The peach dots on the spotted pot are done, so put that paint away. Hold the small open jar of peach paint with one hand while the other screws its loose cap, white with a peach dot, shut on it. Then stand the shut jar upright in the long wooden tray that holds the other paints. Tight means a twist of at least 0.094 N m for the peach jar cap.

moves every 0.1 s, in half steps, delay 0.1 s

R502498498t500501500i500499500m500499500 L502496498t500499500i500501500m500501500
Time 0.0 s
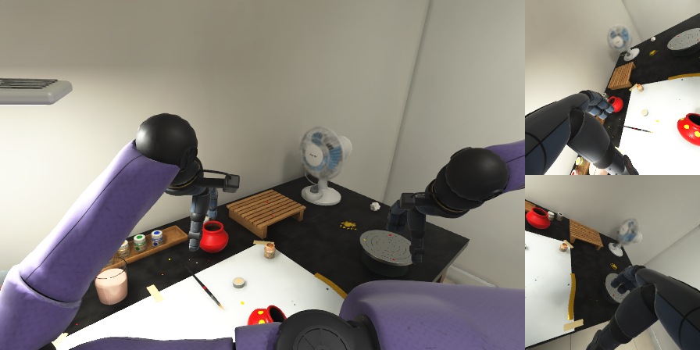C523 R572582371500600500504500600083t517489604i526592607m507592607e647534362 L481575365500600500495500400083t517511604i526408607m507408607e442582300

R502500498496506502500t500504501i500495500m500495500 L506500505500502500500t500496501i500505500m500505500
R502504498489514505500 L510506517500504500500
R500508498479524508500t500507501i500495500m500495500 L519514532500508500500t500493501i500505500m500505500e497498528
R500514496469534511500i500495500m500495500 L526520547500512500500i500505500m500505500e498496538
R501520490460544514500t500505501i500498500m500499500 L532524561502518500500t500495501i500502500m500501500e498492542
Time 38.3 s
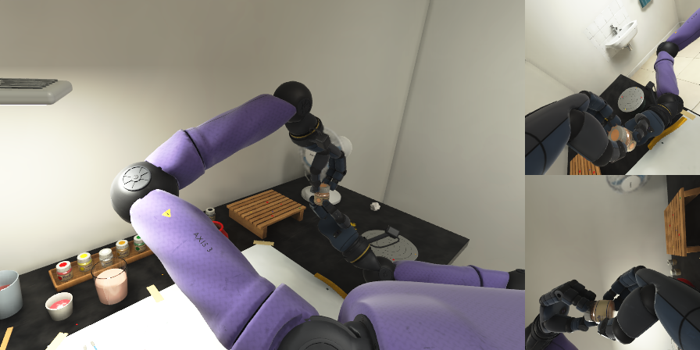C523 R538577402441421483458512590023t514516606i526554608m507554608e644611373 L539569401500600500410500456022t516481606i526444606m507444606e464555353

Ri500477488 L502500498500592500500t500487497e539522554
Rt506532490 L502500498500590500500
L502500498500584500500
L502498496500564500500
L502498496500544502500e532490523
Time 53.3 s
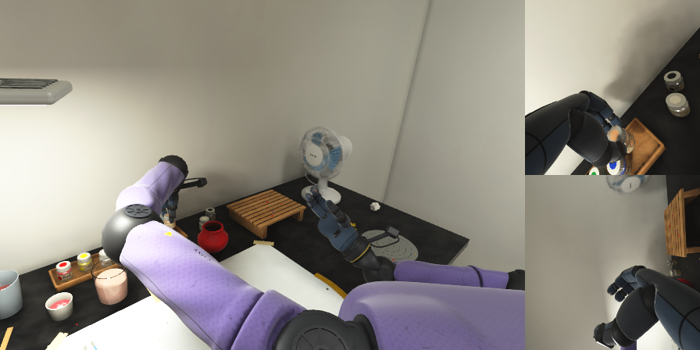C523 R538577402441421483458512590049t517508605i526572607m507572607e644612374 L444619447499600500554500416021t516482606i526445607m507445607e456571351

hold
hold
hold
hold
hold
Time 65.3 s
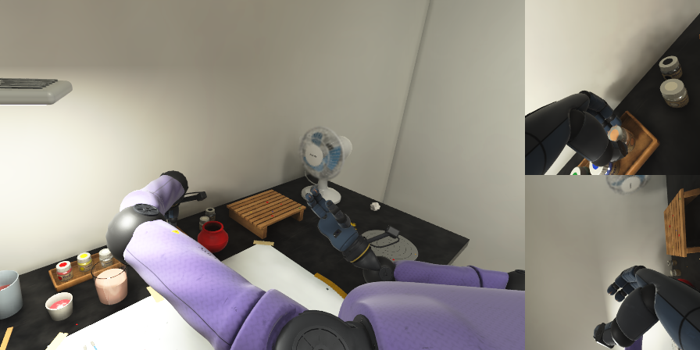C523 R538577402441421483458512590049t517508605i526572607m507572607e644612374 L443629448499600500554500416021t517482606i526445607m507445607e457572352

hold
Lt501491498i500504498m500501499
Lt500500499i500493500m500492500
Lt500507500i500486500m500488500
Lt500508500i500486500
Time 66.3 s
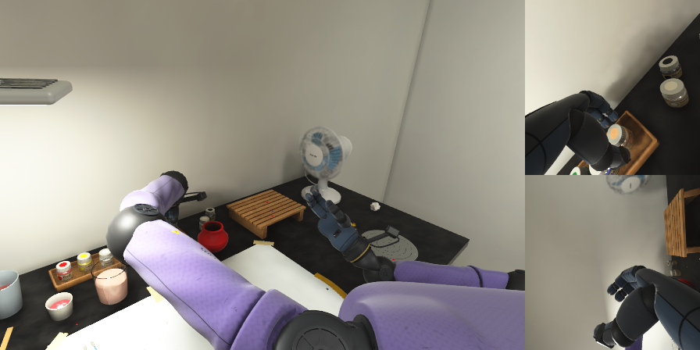C523 R538577402441421483458512590049t517508605i526572607m507572607e644612374 L443629448499600500554500416044t517489606i526430606m507430606e457572352

L502494496
L502486496
L502476496
L504462496
L505448494
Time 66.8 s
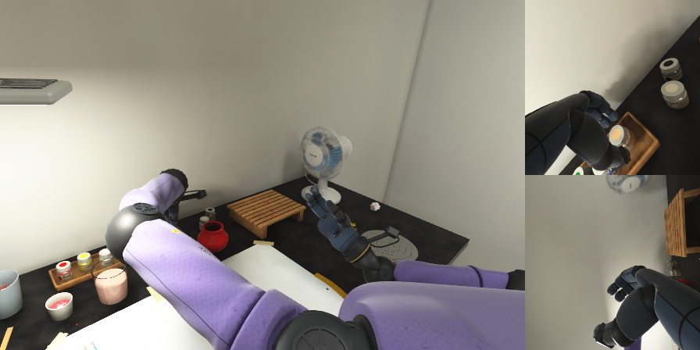C523 R538577402441421483458512590049t517508605i526572607m507572607e644612374 L443626448499600500554500416044t517489606i526430606m507430606e457571351

L509432485
L515424473
L524428460
L531438449
L531452445
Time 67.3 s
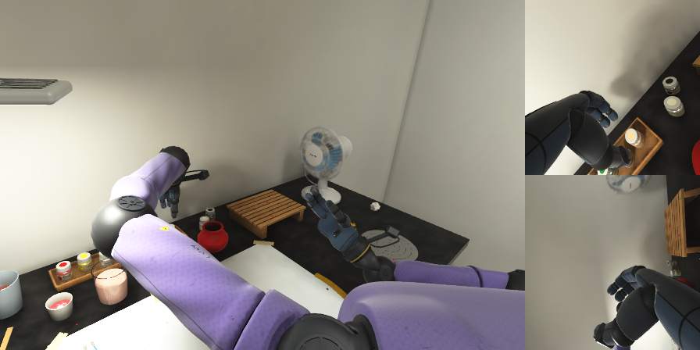C523 R538577402441421483458512590049t517508605i526572607m507572607e644612374 L446610443499600500554501416044t517489606i526430606m507430606e455566346

L529462448
L526470456
L521476464
L517482473
L512486483
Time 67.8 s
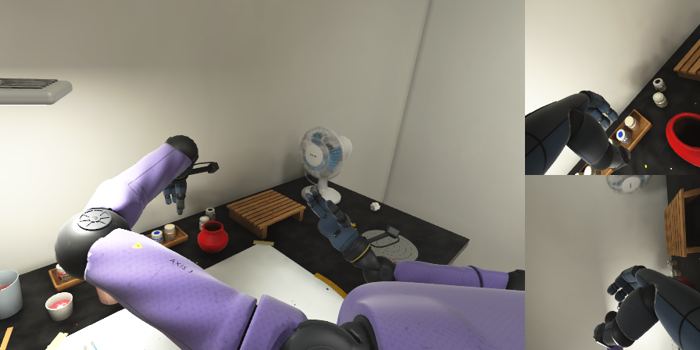C523 R538577402441421483458512590049t517508605i526572607m507572607e644612374 L453600430499600500554501416044t517489606i526430606m507430606e449566334

L505492490
L503496494
hold
hold
hold
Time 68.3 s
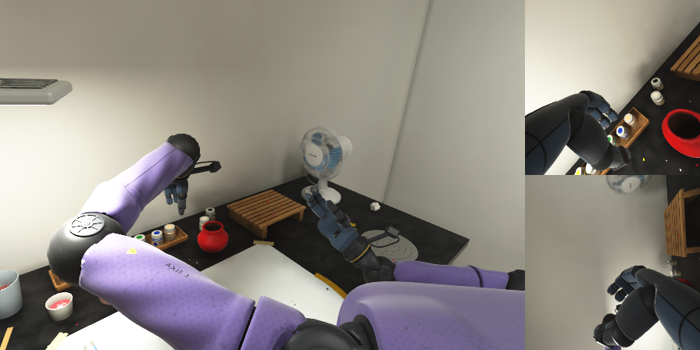C523 R538577402441421483458512590049t517508605i526572607m507572607e644612374 L454599428499600500554501416044t517489606i526430606m507430606e449566334

hold
hold
hold
hold
hold
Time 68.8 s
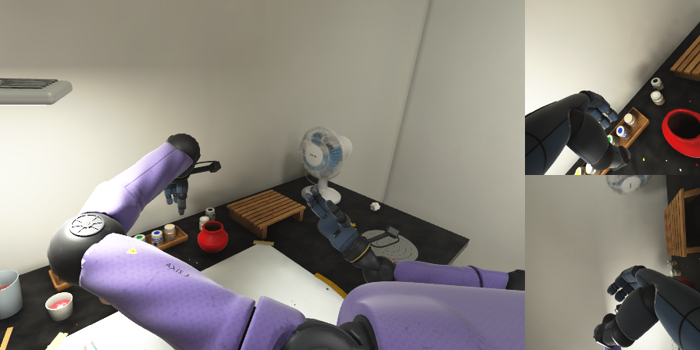C523 R538577402441421483458512590049t517508605i526572607m507572607e644612374 L454599428499600500554500416044t517489606i526430606m507430606e449566334

hold
hold
hold
hold
hold
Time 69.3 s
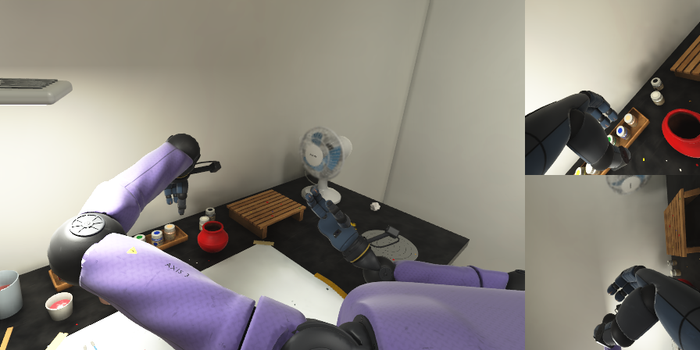C523 R538577402441421483458512590049t517508605i526572607m507572607e644612374 L454599428499600500554500416044t517489606i526430606m507430606e449566334

hold
hold
hold
hold
hold
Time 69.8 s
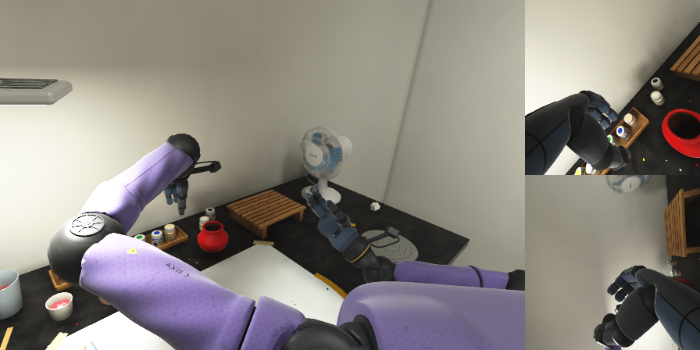C523 R538577402441421483458512590049t517508605i526572607m507572607e644612374 L454599428499600500554500416044t517489606i526430606m507430606e449566334

hold
hold
hold
hold
hold
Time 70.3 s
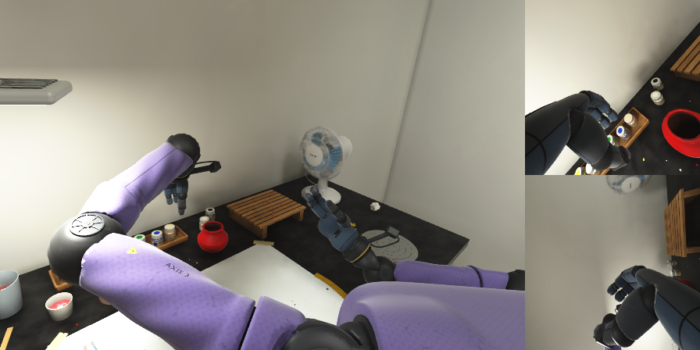C523 R538577402441421483458512590049t517508605i526572607m507572607e644612374 L454599428499600500554500416044t517489606i526430606m507430606e449566334

hold
hold
hold
hold
hold
